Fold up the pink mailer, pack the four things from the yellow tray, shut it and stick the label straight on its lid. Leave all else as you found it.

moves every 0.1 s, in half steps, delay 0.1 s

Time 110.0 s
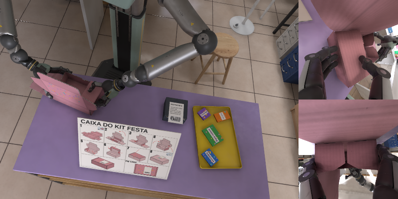C562 R409759397578554470536500593126t500412637i523575646m500577644r477578642e341681486 L457747376426567489440444557053t500536645i523465647m500466646r477466646e572657399

L486508503487480466500t500494499i500505499m500503500r500503500
L484510501481474457500i500505499m500504500r500503500
Rt500519509r500495503 L483504495481474457500t500495499i500505499r500503499
L482496489482476461500m500504500r500503500
L488498490486480468500t500495499i500505499m500504499r500504499
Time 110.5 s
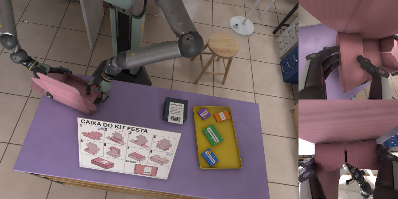C562 R408759397578554470536500593126t500412637i523576646m500577644r477578642e341681486 L454749376455583467417474549045t500531644i523469646m500469647r477469646e554652389

L493502497490486478500t500496500i500504500r500503500
L500504500495492487500t500498500i500502500r500502500
Ri500478506m500496502r500493503 Lt500500501m500502500
Lt500501501i500501500r500501500
Lm500501500
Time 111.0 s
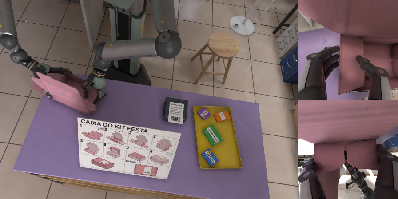C562 R408759397578554470536500593126t500411636i523575646m500577644r477579642e341681486 L453749375473586457409492541042t500530644i523471646m500470646r477470647e535649385

L500504500499498496500t500501500
L496516501495492485500t500502500i500499500e427498494
L494528501489486474500m500500499r500499500
L494532501489484474500m500499500
L500532502492488481500t500499500r500502500
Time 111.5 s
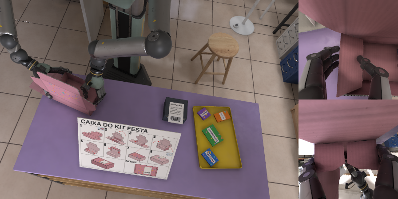C562 R408759397578554470536499593126t500411636i523575646m500577644r477579642e341681486 L452753375486586451407505536045t500532644i523469646m500469646r477469647e517650385

L506530501496492489500t500497500i500502500m500502500
L512528500499496496500t500494499i500504499m500504499r500504499
L514522497502502502500t500496500i500503500m500503500
L513514495505504507500t500496500i500503500m500503500r500503500
L511506496506506509500t500497500i500502500m500503500r500502500
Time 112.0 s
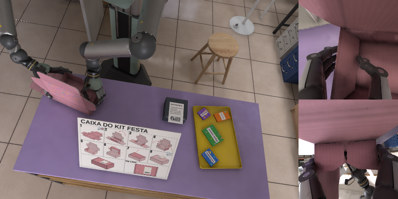C562 R408759397578554470536499593126t500411636i523575646m500577644r477579642e341681486 L453759374491586449406510533038t500528644i523472646m500472646r477472646e516654385

L511502496506508511500t500497500i500503500r500503500
L513500495507508515500t500496500m500502500
Rt500521510m500497502 L515500495507510517500i500502500m500502500r500502500
L517500493507510517500t500495499i500502500m500502500r500502500
L517498493508510519500i500502500m500502500r500502500
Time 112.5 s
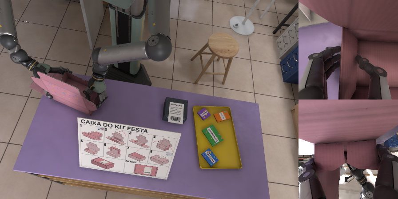C562 R409759397579554470536500593126t500411636i523575646m500578644r477579642e341681486 L455759374476586456409496541035t500528645i523475646m500475646r477475646e533653385

L515498493505508515500t500494499
L511498496503506507500t500493499i500502500m500502500r500502500
L508498498500498498500t500492498i500502500m500502500r500502500
L502496500495492487500t500491498i500503500m500503500r500503500
L500496502491486477500t500490497i500503499m500503499r500503499
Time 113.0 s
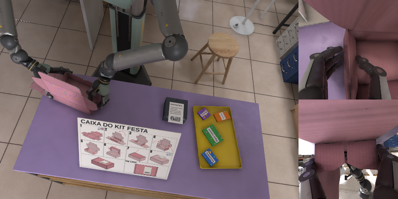C562 R409759396579554470535500593126t500411636i523575646m500579644r477579642e341681485 L457759373468586459411488544032t500526645i523477646m500477646r477478646e541653386

L498498502489482474500t500489497i500503499m500503499r500503499
L498502502489484474500t500489497i500503499m500503499r500503499
L502506502492486479500t500489497i500503500m500503500r500503500
L504506499495492487500
Lt500490498i500503500m500503500r500503500
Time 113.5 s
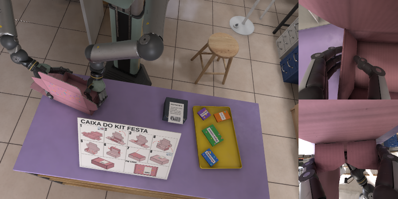C562 R409759396579554470535500593126t500411636i523575646m500578644r477579642e341681485 L456759373491586450406509532023t500522644i523481645m500481645r477481645e518654385

L508504498500498498500t500490497i500504499m500504499r500504499
Ri500477506m500497501 Lt500489497i500505499m500505499r500505499
Lt500488496
L506504499t500487496i500505499
Lt500486495i500505498r500505498
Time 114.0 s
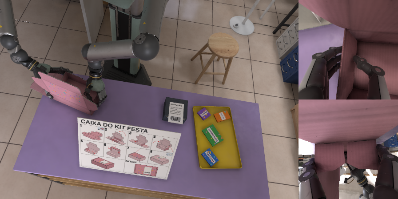C562 R409759396579554470536500593126t500411636i523575646m500578644r477579642e341681485 L456759373494586449406512531021t500521644i523482646m500482646r477483646e515654385

Lm500505498
L502498502503502504500t500484494i500507498m500507498r500507498
L500492502504504511500t500483494
L503492504507506517500i500508498
L507494503508510519500t500482493m500508497r500509497
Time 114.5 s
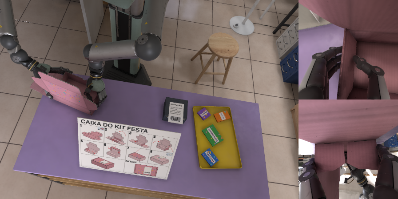C562 R409759397579554470536500593126t500411636i523575646m500578644r477579642e341681485 L456758373490586450406508533019t500520644i523482646m500483645r477483645e519654385

L509496502507510517500t500482493i500509497m500509497r500510497
L508496500505508513500t500481492i500509497m500509497r500510497
L508496500504506509500t500479491
L508498500503504506500
L506498499501502504500t500477490i500508498m500508498r500509497
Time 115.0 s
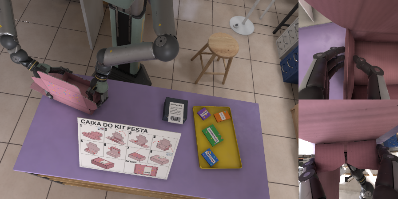C562 R409759397579554470535500594126t500412636i523575646m500579644r477579642e341681485 L457758374475586456408494539017t500520644i523485645m500485645r477485645e536653385

L506498499500502502500t500476489m500508498r500509497
Lt500475488i500509498m500509498r500510497
hold
hold
L500496502500500500500t500485494i500505498m500505498r500505498
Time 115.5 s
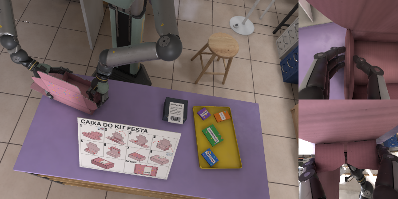C562 R409759397579554470535500594126t500412636i523575646m500579644r477579642e341681485 L457758373474586456409493540016t500520644i523486645m500486645r477486645e537653385

L496492503500498498500t500497499i500499501m500499501r500499501
L496494503499496496500t500487495i500504499m500504499r500504499
L498496500497496494500t500481493i500508498m500508498r500508498
L500498500497496493500i500509497m500509497r500509497
L502498500497496493500r500509497
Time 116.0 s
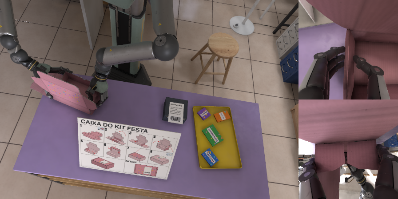C562 R409759397579554470536500593126t500412636i523575646m500579644r477579642e341681486 L457757373479586454407497538017t500519645i523485646m500485646r477485646e531652385

L502500502497496493500
L502500502497496493500t500481492i500509497m500509497r500509497
Rr500492504 Lt500483493i500508497
L502498500500498498500t500482492i500509497
hold
